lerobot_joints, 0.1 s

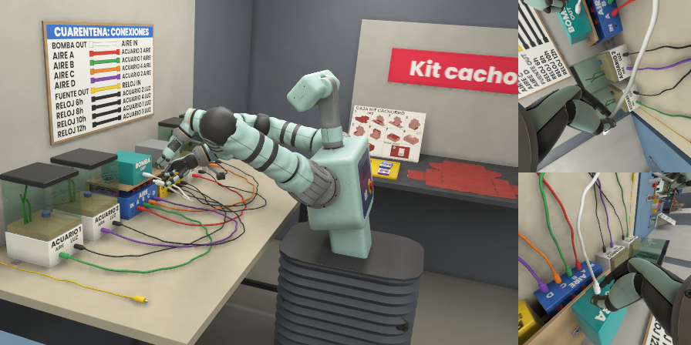R joints 105 34 -68 72 95 -71 -25, 673 25 998, 66 -21 -72, 0 96 -29, 9, tips 13 24 105, 13 54 105, 6 37 62. L joints 136 70 -114 132 94 -119 88, 509 278 1035, 19 86 -48, -97 25 7, 0, tips 13 -32 104, 15 -47 106, 6 -38 53. Torso joints 163. Base. Camera -151 1435 1501, 30 -91 -30, -94 -33 7
{"right_j1.pos": 105.3, "right_j2.pos": 33.6, "right_j3.pos": -67.9, "right_j4.pos": 72.1, "right_j5.pos": 95.4, "right_j6.pos": -70.6, "right_j7.pos": -25.1, "right_grip.pos": 11, "right_thumb_x.pos": 12.8, "right_thumb_y.pos": 23.9, "right_thumb_z.pos": 104.9, "right_index_x.pos": 13.0, "right_index_y.pos": 54.5, "right_index_z.pos": 105.3, "right_middle_x.pos": 5.5, "right_middle_y.pos": 36.5, "right_middle_z.pos": 62.4, "left_j1.pos": 136.2, "left_j2.pos": 69.9, "left_j3.pos": -113.8, "left_j4.pos": 131.6, "left_j5.pos": 94.3, "left_j6.pos": -119.4, "left_j7.pos": 88.4, "left_grip.pos": 0, "left_thumb_x.pos": 13.0, "left_thumb_y.pos": -31.7, "left_thumb_z.pos": 104.3, "left_index_x.pos": 14.6, "left_index_y.pos": -47.1, "left_index_z.pos": 105.6, "left_middle_x.pos": 5.6, "left_middle_y.pos": -37.6, "left_middle_z.pos": 52.7, "t1.pos": 163.5, "forward.pos": 0.0, "left.pos": 0.0, "turn_left.pos": 0.0}

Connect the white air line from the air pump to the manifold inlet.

{"right_j1.pos": 105.5, "right_j2.pos": 35.0, "right_j3.pos": -67.7, "right_j4.pos": 73.3, "right_j5.pos": 95.9, "right_j6.pos": -71.1, "right_j7.pos": -22.4, "right_grip.pos": 11, "right_thumb_x.pos": 12.1, "right_thumb_y.pos": 23.6, "right_thumb_z.pos": 104.2, "right_index_x.pos": 13.0, "right_index_y.pos": 54.3, "right_index_z.pos": 105.3, "right_middle_x.pos": 5.5, "right_middle_y.pos": 36.6, "right_middle_z.pos": 62.6, "left_j1.pos": 133.0, "left_j2.pos": 72.2, "left_j3.pos": -111.6, "left_j4.pos": 133.8, "left_j5.pos": 87.0, "left_j6.pos": -114.6, "left_j7.pos": 84.8, "left_grip.pos": 0, "left_thumb_x.pos": 13.9, "left_thumb_y.pos": -45.2, "left_thumb_z.pos": 99.5, "left_index_x.pos": 16.0, "left_index_y.pos": -33.2, "left_index_z.pos": 100.4, "left_middle_x.pos": 5.6, "left_middle_y.pos": -37.6, "left_middle_z.pos": 52.5, "t1.pos": 163.5, "forward.pos": 0.0, "left.pos": 0.0, "turn_left.pos": 0.0}
